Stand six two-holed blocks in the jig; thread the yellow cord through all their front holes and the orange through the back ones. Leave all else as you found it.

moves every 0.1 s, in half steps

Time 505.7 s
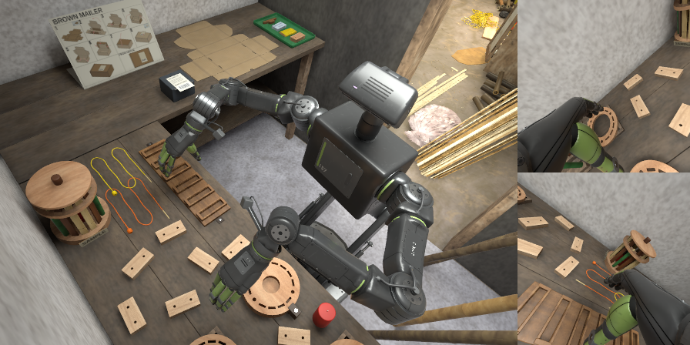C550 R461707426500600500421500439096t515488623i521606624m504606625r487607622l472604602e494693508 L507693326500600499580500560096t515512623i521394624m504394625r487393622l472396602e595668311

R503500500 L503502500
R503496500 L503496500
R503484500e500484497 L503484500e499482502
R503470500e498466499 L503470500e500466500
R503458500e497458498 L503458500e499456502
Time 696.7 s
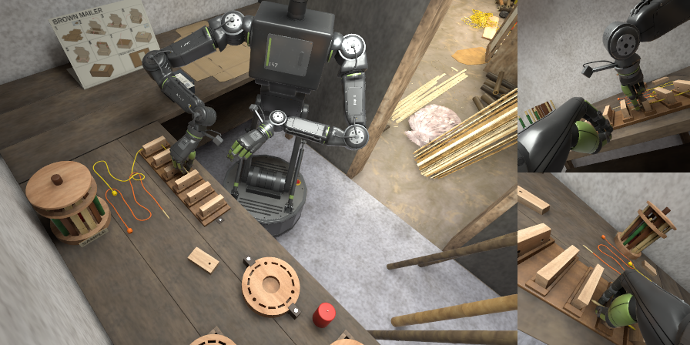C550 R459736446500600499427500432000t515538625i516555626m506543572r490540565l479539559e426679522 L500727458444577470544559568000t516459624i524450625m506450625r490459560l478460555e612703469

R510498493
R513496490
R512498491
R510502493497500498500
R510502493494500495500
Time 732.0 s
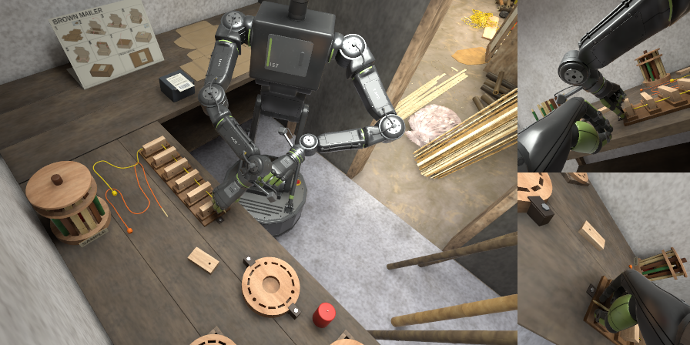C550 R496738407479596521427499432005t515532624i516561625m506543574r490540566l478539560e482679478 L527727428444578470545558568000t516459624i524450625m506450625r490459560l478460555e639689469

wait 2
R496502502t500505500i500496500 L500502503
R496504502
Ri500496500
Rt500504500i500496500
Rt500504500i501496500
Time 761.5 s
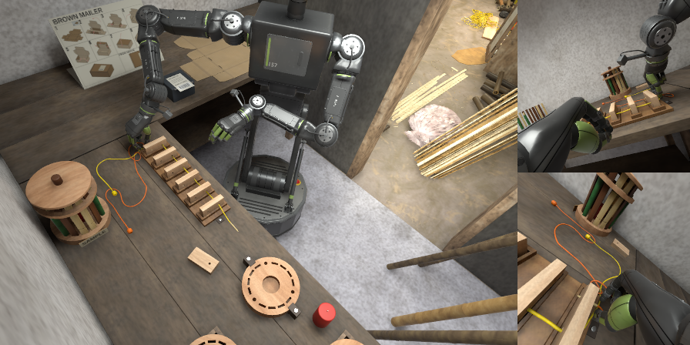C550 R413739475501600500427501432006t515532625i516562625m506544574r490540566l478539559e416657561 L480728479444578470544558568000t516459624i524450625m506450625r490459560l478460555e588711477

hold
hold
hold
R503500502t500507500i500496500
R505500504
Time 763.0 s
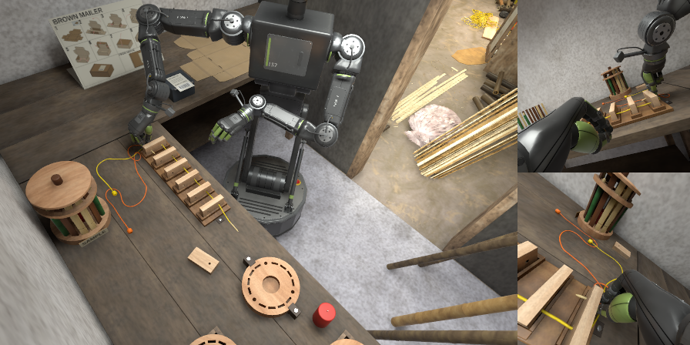C550 R417737474505600496427500432000t514541625i516554626m506544574r490540565l478539559e416657561 L481728479444577470544558568000t516459624i524450625m506450625r490459560l478460555e588711477

R511500498
Rt501504499m500500499r500500499
hold
hold
R503500502 L502500501
R503498502t500502499i500499499
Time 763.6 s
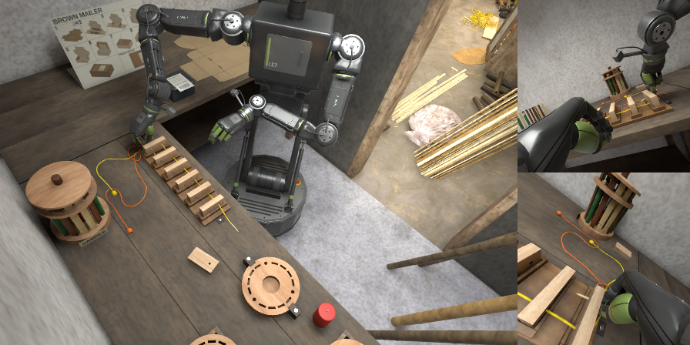C550 R418737474505600495427500432000t514541625i516553626m506544572r490540565l479539558e416657561 L480728479444577470544558568000t516459624i524450625m506450625r490459560l478460555e588711477

Rt501496500i500503500m500500501r500500501 L502500501499500502500
R502498501t500492500i499507500m500500502l500500501 L502500501
R500486503503500502500t501491500i499508500r500500501
R502470501506500505500
R508458496510500507500
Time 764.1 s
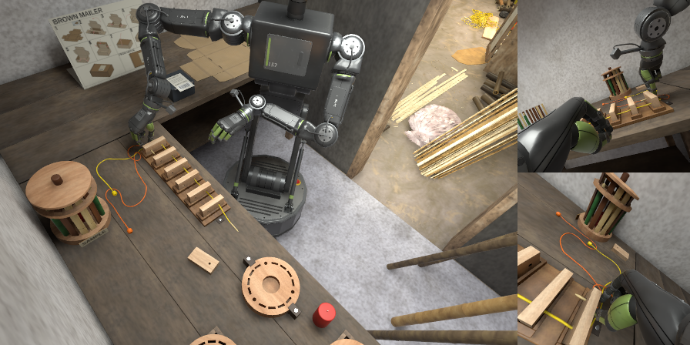C550 R417732474503600498427501432005t515532625i515561626m506544574r490540566l479539559e416656562 L480727479444577470544559568000t516459624i524450625m506450625r490459560l478460555e588711477

R514452488510500510500t500499500i500501500
R526466475512500511500
R538488466513500510500e495516439
R535514466513500510500e499520434
R524530475512500511500
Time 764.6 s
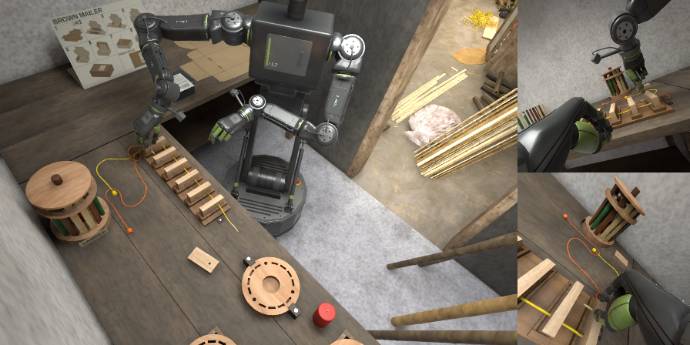C550 R424728467493599509427501432006t515532625i515562626m506544574r490540566l479539559e416660550 L480728479444577470544559568000t516459624i524450625m506450625r490459560l478460555e588711477

R514544491510500510500
R504540501507500508500
R502534504
R502526501
R502514501
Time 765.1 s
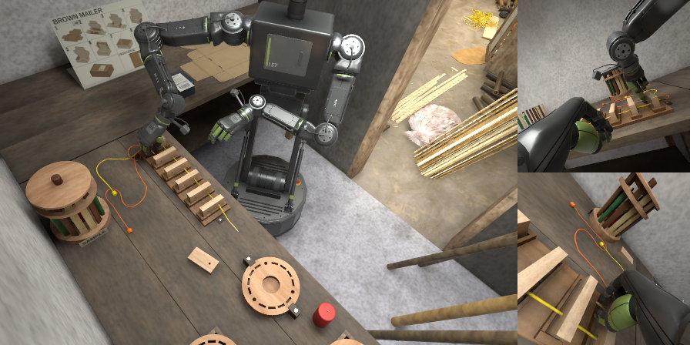C550 R425737466489598513427501432006t515532625i515561626m506544574r490540566l479539559e417665543 L480727479444577470544559568000t516459624i524450625m506450625r490459560l478460555e588711477

hold
hold
Rt500506500i501494500
R500500503
Rt500506500i501493500
R502500501t500506500i501493500
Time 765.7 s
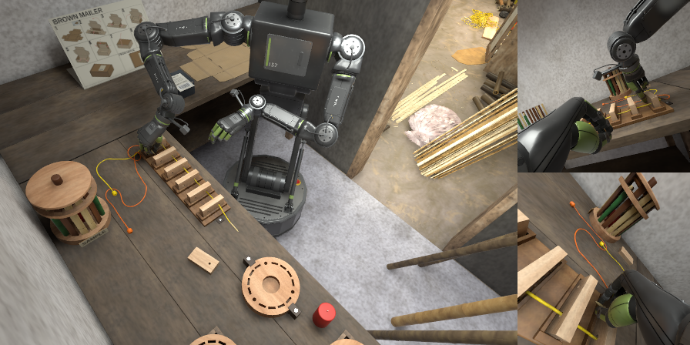C550 R424737467489599513427501432000t515538625i516556626m506544574r490540566l479539559e417665544 L480727479444577470544559568000t516459624i524450625m506450625r490459560l478460555e588711477

Rt500505499
Rt500502499i500496499
R504500498497500498500m500500499
R505500496492500494500i500499499m500500498r500500499l500500499
R506498495486500489500
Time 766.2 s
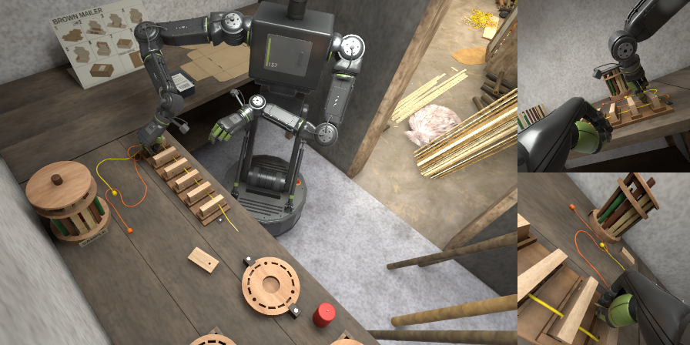C550 R425737466492599509427501432000t515536625i517552626m506544573r490540565l479539559e417665544 L480727479444577470544559568000t516459624i524450625m506450625r490459560l478460555e588711477

R508498493484500485500
R508498493487500488500
R507500498490500493500
R506502499494500495500
hold
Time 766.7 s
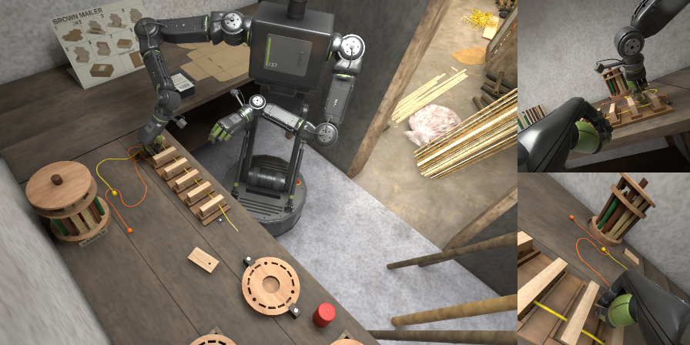C550 R427737464501600500427501432000t515536625i517552626m506544573r490540565l479539558e416663548 L480727479444577470544559568000t516459624i524450625m506450625r490459560l478460555e588711477

hold
R502500501
hold
R505498494
R508498486
R511500486
R510500490
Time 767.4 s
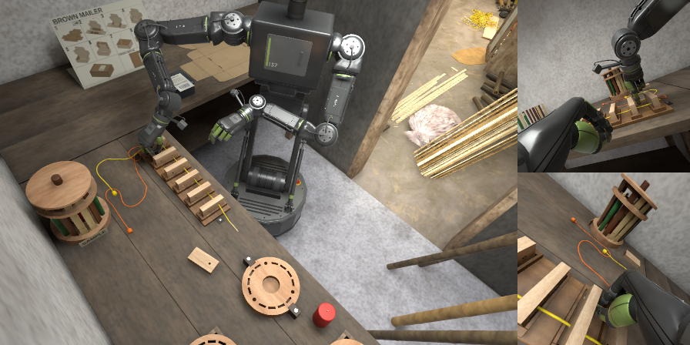C550 R428736462501600500427501431000t515536625i517552626m506544573r490540565l479539558e416664546 L480727479444577470544559568000t516459624i524450625m506450625r490459560l478460555e588711477

R506500495497500498500
R506500499494500495500
R503502502494500495500
R503500502494500495500
R502500501495500496500
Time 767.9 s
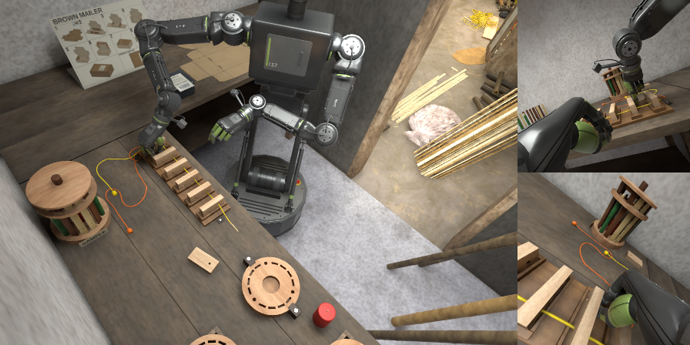C550 R429736461505600496427501431000t515536625i517552626m506544573r490540565l479539558e416664547 L480727479444577470544559568000t516459624i524450625m506450625r490459560l478460555e588711477

hold
hold
hold
Rt501502499
R502498501t500501500
Rt500498500i500502501
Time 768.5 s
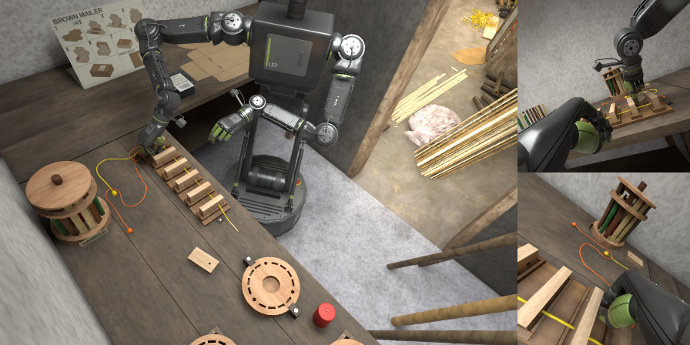C550 R429736460506600495427501431000t515534625i517551625m506544573r490540565l479539558e416664548 L480727479444577470544559568000t516459624i524450625m506450625r490459560l478460555e588711477

R499500504t500496500i499505501
R496504512503500502500t500492499i498516501
R490506520506500505500t500494499m500500501r500500501l500500501
R488504523507500508500t500500499i499507499
R489504522507500508500t500503500i500500499m500500501
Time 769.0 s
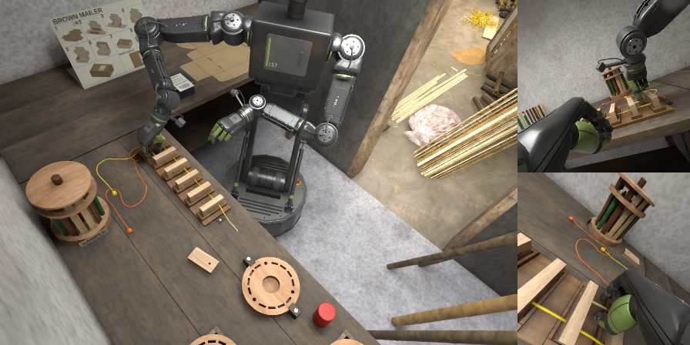C550 R426737464502600499427500431009t515529624i515564626m506544573r490540566l479539559e416663549 L480727479444577470544559568000t516459624i524450625m506450625r490459560l478460555e588711477

hold
R501502506t500502500
Ri500499500m500500501
hold
Rt500505500i500494500
R501500498
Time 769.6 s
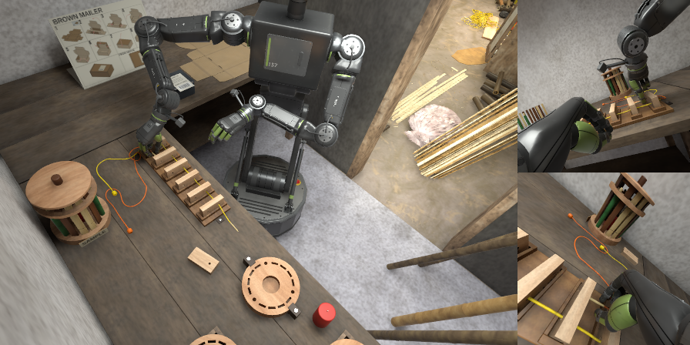C550 R425737465501600500427501431002t515534624i516559626m507544575r490540566l479539559e416663550 L480727479444577470544559568000t516459624i524450625m506450625r490459560l478460555e588711477

R500500497t500504500i501493500
Rt500504500i501493500
Rt500504500i501494499
Rt500501500i500497499
Ri500498499m500500499
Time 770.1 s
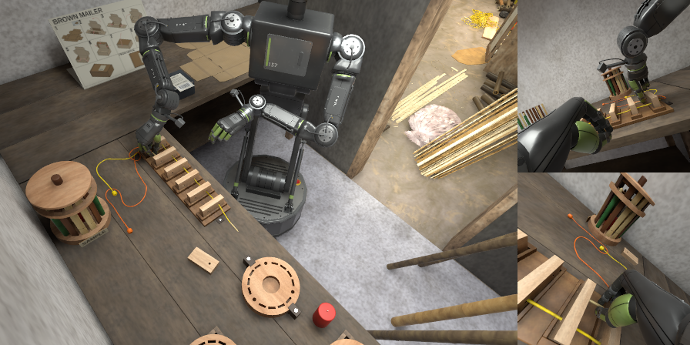C550 R425737465501600500427501431000t515536625i516553626m507544575r490540566l479539559e416663550 L480727479444577470544559568000t516459624i524450625m506450625r490459560l478460555e588711477

R507498498498500499500r500500499l500500499
R510498493495500496500m500500498
R514498488495500496500
R517498488495500496500
R517500488495500496500
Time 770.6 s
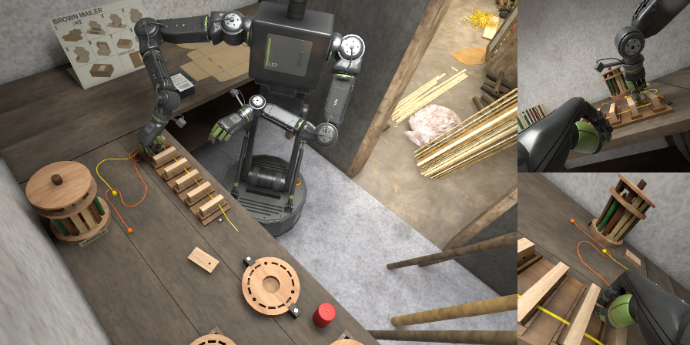C550 R428736462504600496427500431000t515536625i516553626m507544573r490540565l478539558e416663549 L480727479444577470544559568000t516459624i524450625m506450625r490459560l478460555e588711477

R516500489495500496500
R509500494
hold
hold
Ri500499500
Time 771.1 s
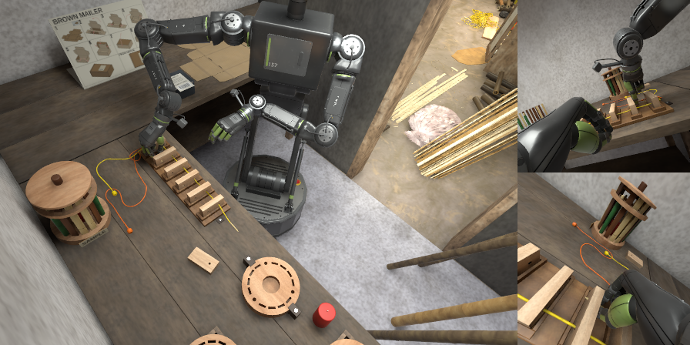C550 R429736461505600495427500431000t515536625i516553626m507544573r490540565l478539558e416664548 L480727479444577470544559568000t516459624i524450625m506450625r490459560l478460555e588711477

Rt500501500
Rt500499500i500501500
R499498504t500496500i500503500
R496498509502500501500t500494500i499505500
R491500516503500502500t500496500i499507500m500500501r500500501l500500501
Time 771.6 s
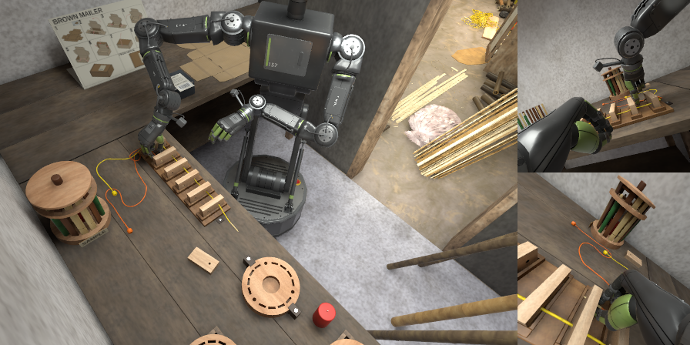C550 R428736462505600496427501432003t515532625i516557626m507544573r490540565l478539558e416664548 L480727479444577470544559568000t516459624i524450625m506450625r490459560l478460555e588711477

R487500520505500504500t500499500
R486500522506500505500m500500501
R487500518504500505500
R491502516502500504500l501500500
R496500509m500500501
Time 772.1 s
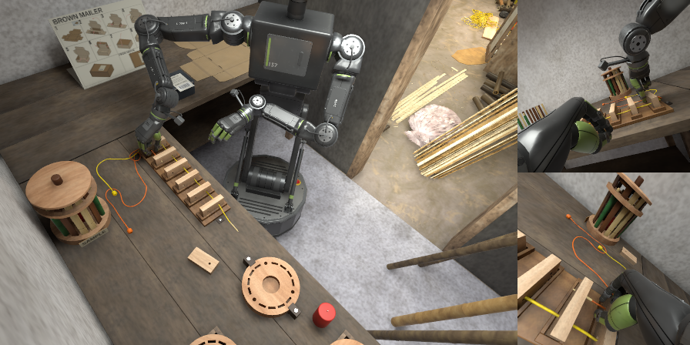C550 R424736467501600499427500432006t515532625i515561626m507544574r490540566l479539559e416662552 L480727479444577470544559568000t516459624i524450625m506450625r490459560l478460555e588711477

R500500503502500501500
hold
hold
R502500501t500507500i501494500
hold
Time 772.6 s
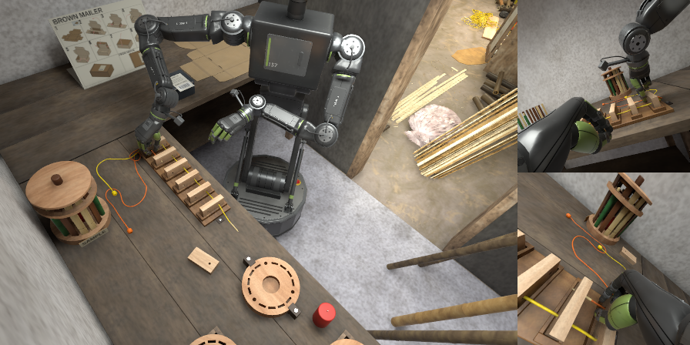C550 R424736466501600500427501432001t515535625i516558626m507544575r490540566l479539559e416662552 L480727479444577470544559568000t516459624i524450625m506450625r490459560l478460555e588711477

Rt500507500i501493500
Rt500506499i500494499
Rt500507500i501494499
Rt500507499i501494498
Rt500507499i501493498
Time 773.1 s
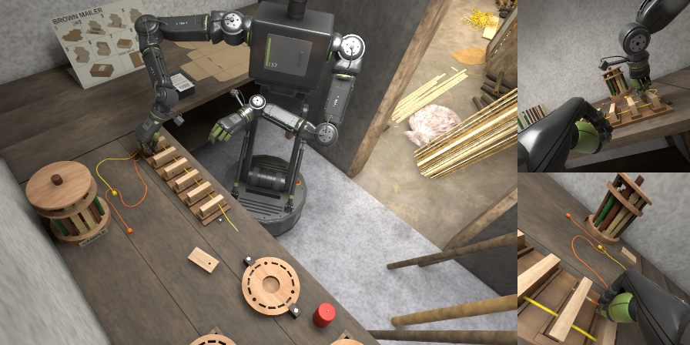C550 R424736467501600500427501432000t515541626i516555626m507544575r490540566l479539559e416662552 L480727479444577470544559568000t516459624i524450625m506450625r490459560l478460555e588711477

Rt500504498i500495499
Rm500500499
R507502498498500499500m500500498r500500499l500500499
R510502493497500498500i501496499
R514502488497500498500
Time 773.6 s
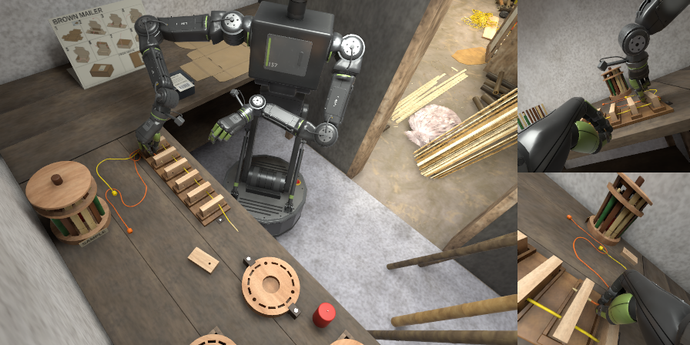C550 R425736465502600499427501432000t515540625i516554626m507544573r490540565l479539559e416662551 L480727479444577470544559568000t516459624i524450625m506450625r490459560l478460555e588711477

R514502488497500498500
R515502486495500496500
R515500486
R514500488497500498500
R511500488497500498500
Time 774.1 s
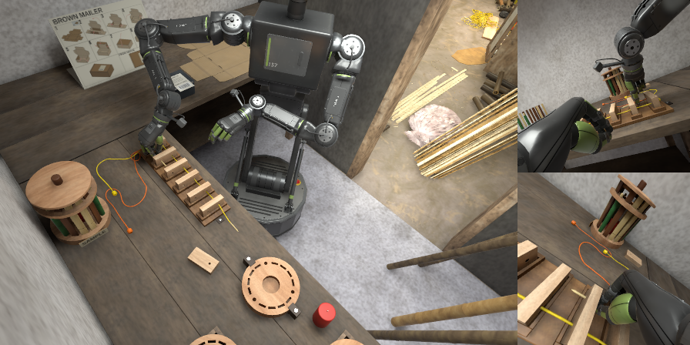C550 R429737461505600496427501432000t515539625i517554626m507544573r491540565l479539558e416664548 L480727479444577470544559568000t516459624i524450625m506450625r490459560l478460555e588711477

R508502493
hold
R503500502
hold
R502500501
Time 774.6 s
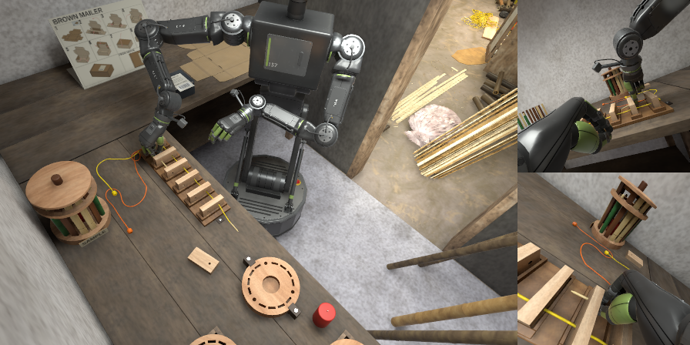C550 R429737461505600495427501432000t515539625i517554626m507544573r491540565l479539558e416664548 L480727479444577470544559568000t516459624i524450625m506450625r490459560l478460555e588711477

hold
hold
hold
L510500493
R502498501t500503499i500498499 L519500482
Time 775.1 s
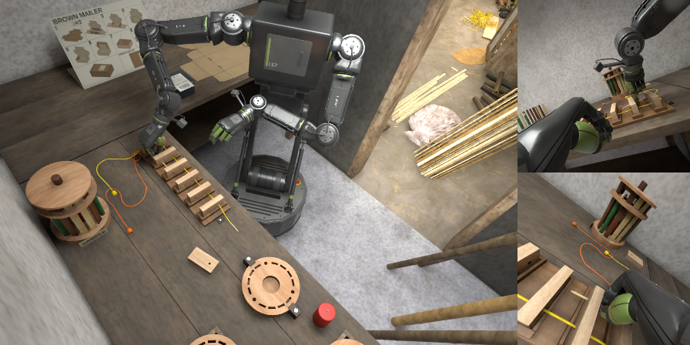C550 R429737461506600495427501432000t515539625i517554626m507544573r491540565l479539558e416664548 L482727478444577470544559568000t516459624i524450625m506450625r490459560l478460555e589711477

Rt500498499i499503499m500500501 L528500473
R502496501t500494499i499507499r500500501l500500501 L530500470
R502484504502500501500t500493499i499507499m500500502 L526500475
R503470502505500504500t500494500 L518500483
R508456496508500509500 L510502493
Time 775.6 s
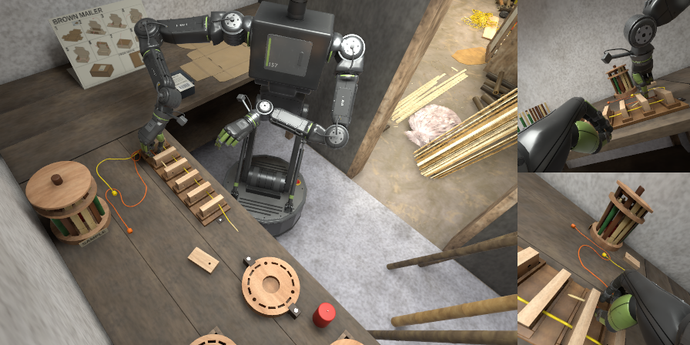C550 R429732461503600498427501432005t515533624i515561625m507544575r491540566l479539559e416663548 L487727471444577470544559568000t516459624i524450625m506450625r490459560l478460555e597709473

R517452488512500511500e501492468
R530466473513500510500
R542490461511498508500
R539516464510500510500 L503502500
R529532474512500511500
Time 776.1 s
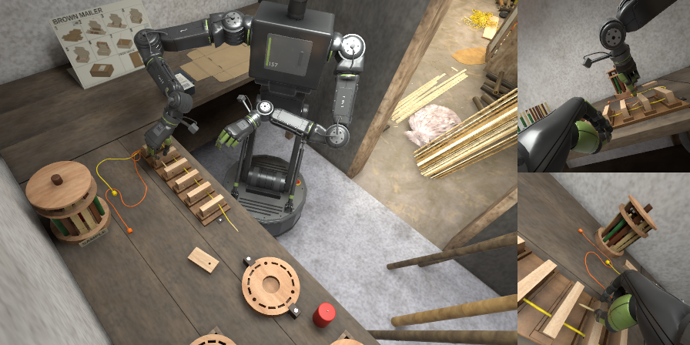C550 R437728453494599508427501432006t515532624i515561625m507544575r491540566l479539559e419666534 L488727471444577470544559568000t516459624i524450625m506450625r490459560l478460555e597708473

R517542488510500510500
R508544496507500508500
R503538502
R503528502
R502514501
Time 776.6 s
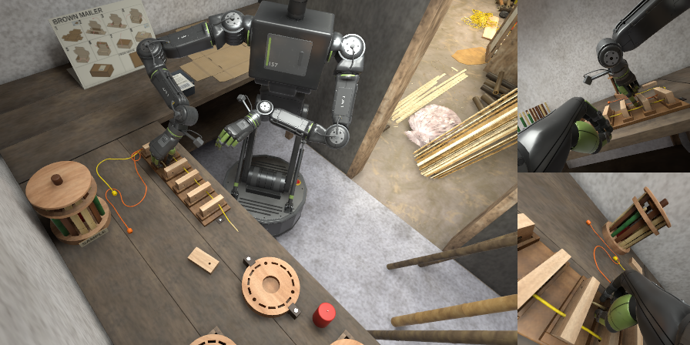C550 R438737452489599512427501432006t515532624i515561625m507544575r491540566l479539559e422671527 L488727471444577470544559568000t516459624i524450625m506450625r490459560l478460555e597708473

hold
hold
R502502501t500506500i500496500
hold
R503502500
Rt500505500i500496500
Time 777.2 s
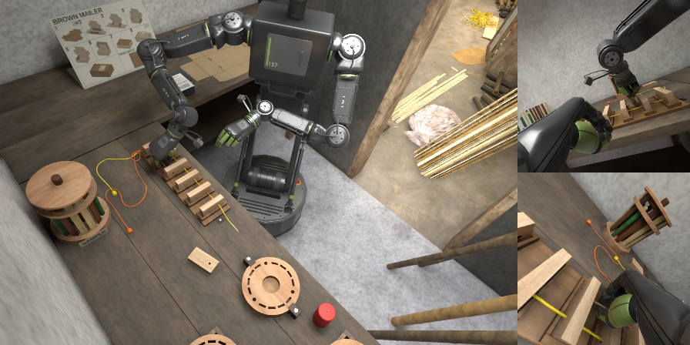C550 R438738452489599512427501432000t515537624i516558625m507544575r491540566l479539559e422671527 L488727471444577470544559568000t516459624i524450625m506450625r490459560l478460555e597708473

Rt500504500i500496500
Rt500505500i500496500
R502500501497500498500t500501499i500499499m500499499
R502498501492500494500i500499499r500500499l500500499
R502496501488500489500m500500498
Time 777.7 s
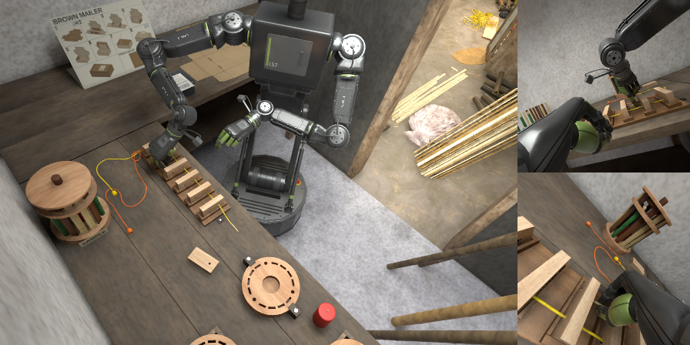C550 R438737452493599509427501431000t514539624i516556625m507543574r491540565l479539559e421671528 L488727471444577470544559568000t516459624i524450625m506450625r490459560l478460555e597708473

R501494498485500486500
R501494498487500488500t501501500
R503496500490500493500
R502498501495500496500
R502500501
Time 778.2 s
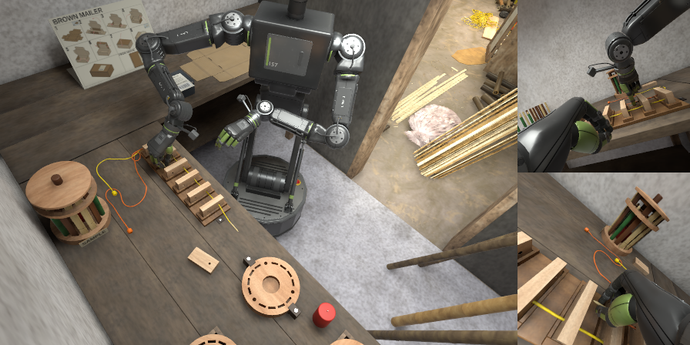C550 R438736451501600500427501431000t515539624i516556625m507544573r491540565l479539558e420670534 L488727471444577470544559568000t516459624i524450625m506450625r490459560l478460555e597708473

hold
hold
R508500496
R515498494
R516498492
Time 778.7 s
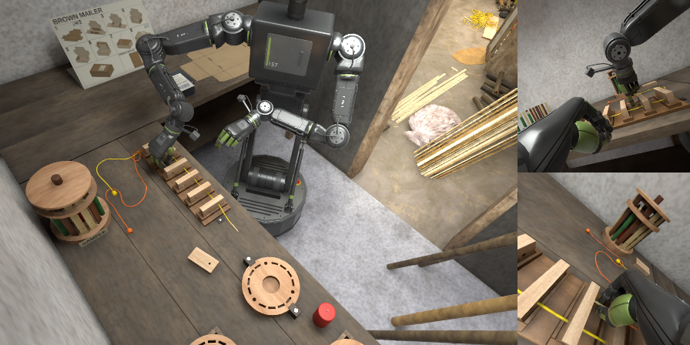C550 R440736450501600500427501431000t515539624i516556625m507544573r491540565l479539558e420670532 L488727471444577470544559568000t516459624i524450625m506450625r490459560l478460555e597708473

R514500491
R508500493497500498500
R506500495494500495500
R506502499492500494500
R506502499492500494500
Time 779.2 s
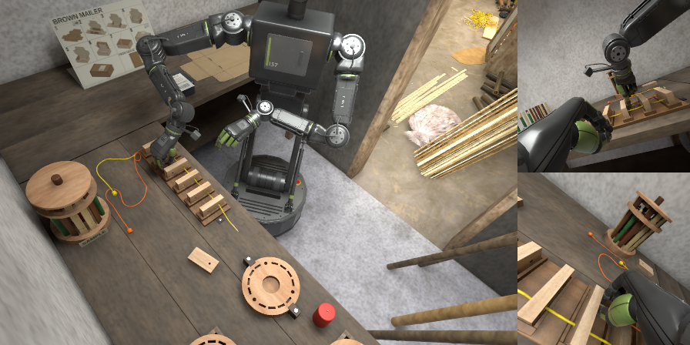C550 R442736448505600496427501431000t515539624i516556625m507544573r491540565l479539558e420671532 L488727471444577470544559568000t516459624i524450625m506450625r490459560l478460555e597708473

hold
hold
Rt500502500
hold
Rt500501500
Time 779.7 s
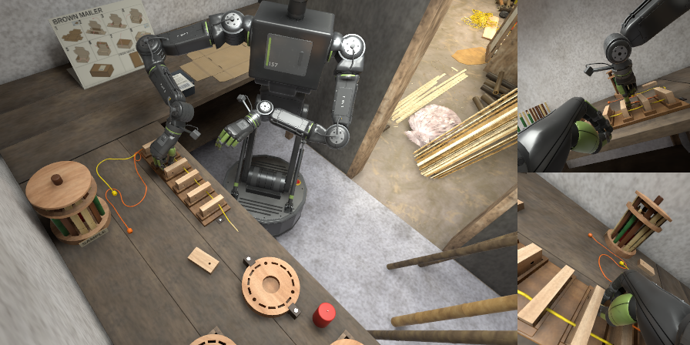C550 R442736448506600495427501431000t515539625i516556625m507544573r491540565l479539558e420671533 L488727471444577470544559568000t516459624i524450625m506450625r490459560l478460555e597708473

Ri500499500
R502498501t500499500i500501500
Rt500496500i499503500
R500500503t500495500i499505500
R494502511503500502500t500494500
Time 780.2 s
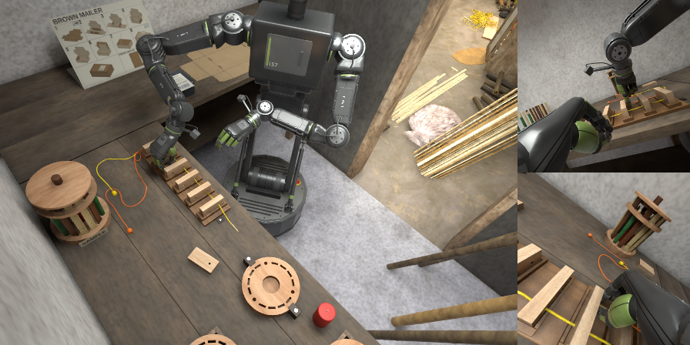C550 R442736448505600495427501431002t515535625i516560625m507544573r491540565l479539558e420671533 L488727471444577470544559568000t516459624i524450625m506450625r490459560l478460555e597708473

R487506518506500505500i500502500m500500501r500500501l500500501
R484506518507500508500i500501500e495490506
R485506516505500506500e496490505
R492502511
R498502506502500501500
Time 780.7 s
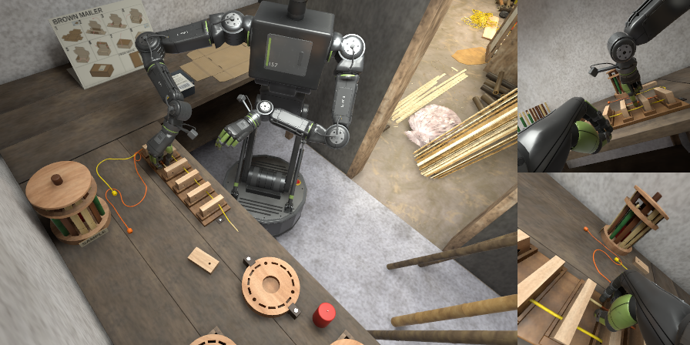C550 R438737452501600500427501431005t515532625i516561625m507544574r491540566l478539559e419669535 L488727471444577470544559568000t516459624i524450625m506450625r490459560l478460555e597708473

hold
hold
R504500498t500507500i500495500
hold
R504500498t500507500i500495500
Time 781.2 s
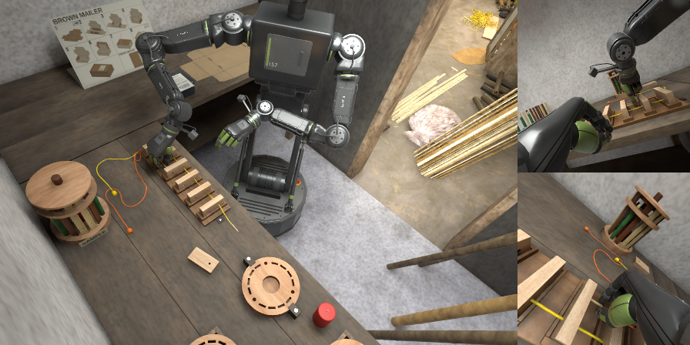C550 R438737451501600500427501431000t515538625i516557626m507544574r491540566l478539559e419669534 L488727471444577470544559568000t516459624i524450625m506450625r490459560l478460555e597708473

Rt500506500i500495500
Rt500505500i500495500
Rt500503499i500498499
R506500499498500499500r499500499l501500499
R510498493497500498500t501505499i501496499m500500499
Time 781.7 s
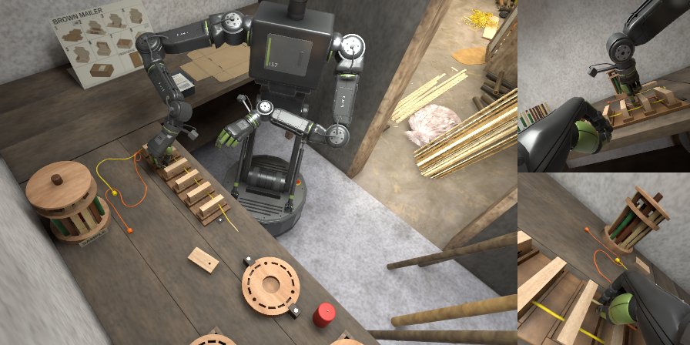C550 R439737451502600499427501431000t515540625i516556626m507544574r490540565l479539559e419670534 L488727471444577470544559568000t516459624i524450625m506450625r490459560l478460555e597708473

R513498490495500496500
R514498488494500495500
R516500489494500495500
R514500491495500496500
hold
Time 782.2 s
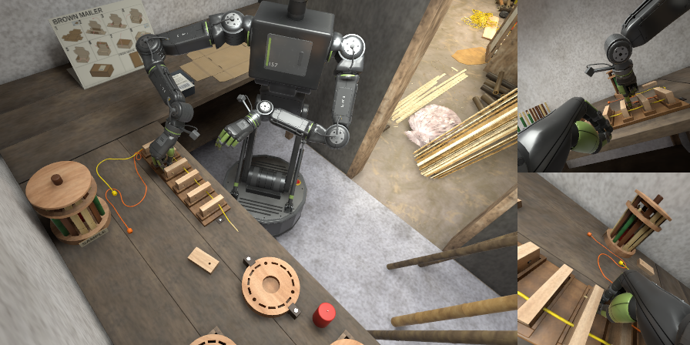C550 R441737448505600495427501432000t515540626i516556627m507544573r490540565l479539559e420670533 L488727471444577470544559568000t516459624i524450625m506450625r490459560l478460555e597708473

hold
hold
hold
R507498498t500504499
Rt500499499i500500499
Rt500494499i499504499m500500501r500500501l500500501
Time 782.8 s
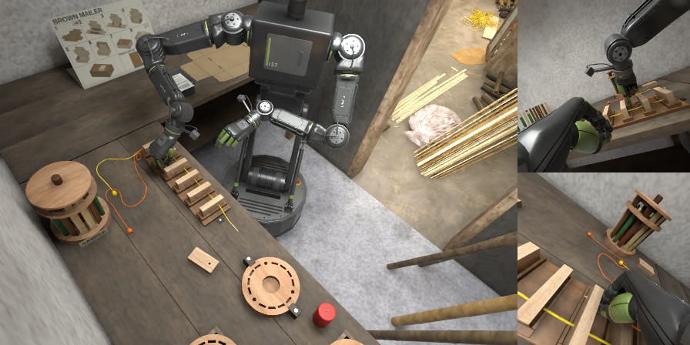C550 R441737448505600495427501432000t515540626i516556626m507544573r490540565l479539559e420670533 L488727471444577470544559568000t516459624i524450625m506450625r490459560l478460555e597708473

R503498500t500492499i499505499
R498498506502500501500i499505499
R490500517505500504500i500503500
R486500522504500505500
R483500522504500505500
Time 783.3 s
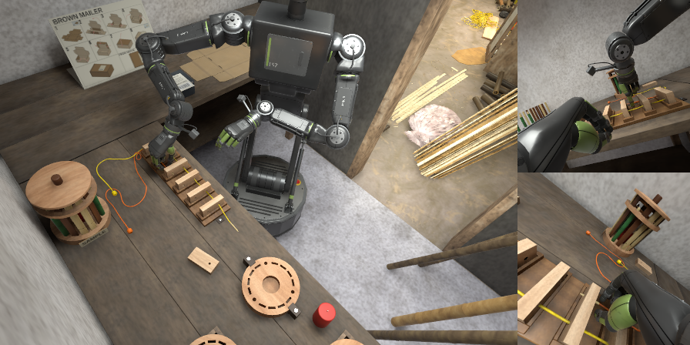C550 R440736450503600497427500432006t514532624i516562625m507544574r490540566l479539559e419670534 L488727471444577470544559568000t516459624i524450625m506450625r490459560l478460555e597708473

R486502519505500504500
R491502516505500504500
R496500509
R499500504
hold
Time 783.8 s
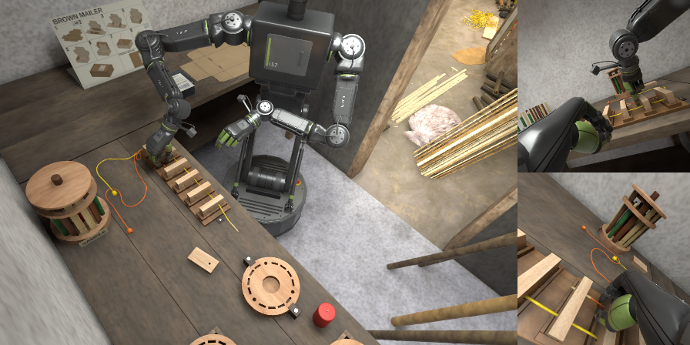C550 R437736453501600500427501432006t514532624i516562626m507544574r490540566l479539559e419669536 L488727471444577470544559568000t516459624i524450625m506450625r490459560l478460555e597708473

hold
R500502500t500506500i500495500
R497502498
R498502499t500506500i500494500
Rt501505500i501494500
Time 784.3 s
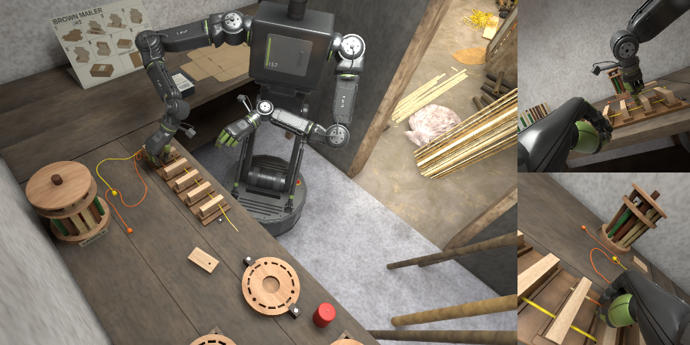C550 R436737453501600500427501432000t515538625i516556626m507544574r490540566l479539559e419669536 L488727471444577470544559568000t516459624i524450625m506450625r490459560l478460555e597708473

Rt501505500i501494500
Rt500505500i501494499
R507500498498500499500t500507499i501493498
R512500491t500508499i501493498
R516500489497500498500t500504499i500495499
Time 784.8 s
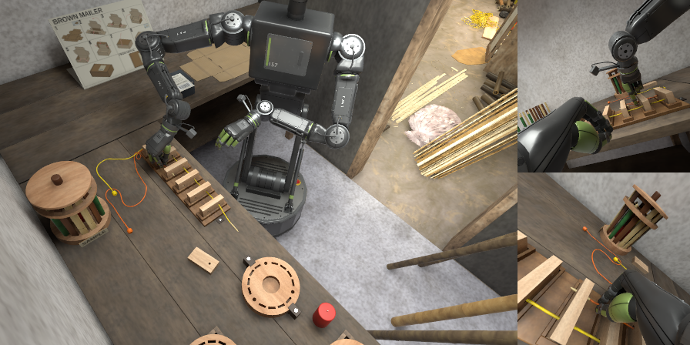C550 R437737452502600499427501432000t515541626i516555626m507544574r490540566l479539559e419669536 L488727471444577470544559568000t516459624i524450625m506450625r490459560l478460555e597708473

R516500489495500496500r500501499l500500499
R517500488495500496500t500504498i501494498m500499499
R517500488497500498500
R517500488497500498500
R513500490497500498500
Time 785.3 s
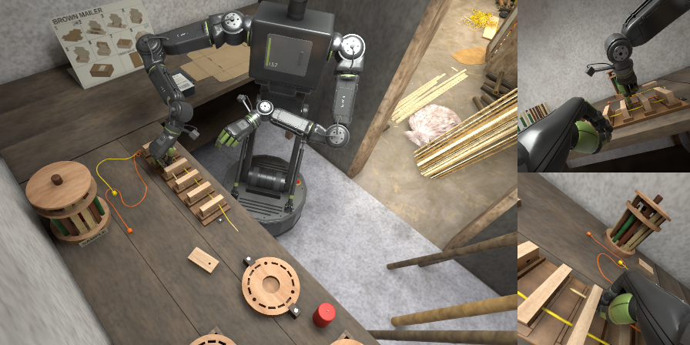C550 R441736448505600496427501432000t515538626i517552626m507543573r490541565l478539559e420671533 L488727471444577470544559568000t516459624i524450625m506450625r490459560l478460555e597708473

R509502494t500507498
Rr500500499
hold
hold
Rt500506499i500498500 L512502491
